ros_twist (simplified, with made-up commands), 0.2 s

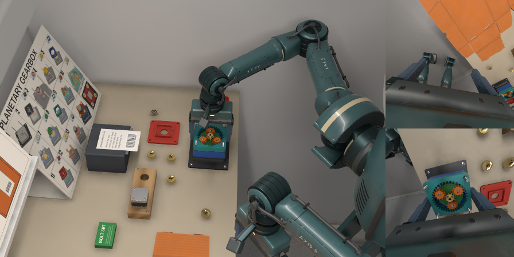R 206 -537 70, 0 0 -100, 80 -59 0, 91. L 410 -73 246, 0 0 -100, 0 -100 0, 110. Base. Camera 877 372 1268, -39 -58 -72, -84 54 2

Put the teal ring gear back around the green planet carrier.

right_twist: {linear: {x: -0.001, y: 0.000, z: -0.006}, angular: {x: 0.00, y: 0.00, z: 0.00}}
right_gripper: {position: 0.081}
left_twist: {linear: {x: 0.000, y: 0.000, z: 0.000}, angular: {x: 0.00, y: 0.00, z: 0.00}}
left_gripper: {position: 0.110}
cmd_vel: {linear: {x: 0.000, y: 0.000}, angular: {z: 0.00}}
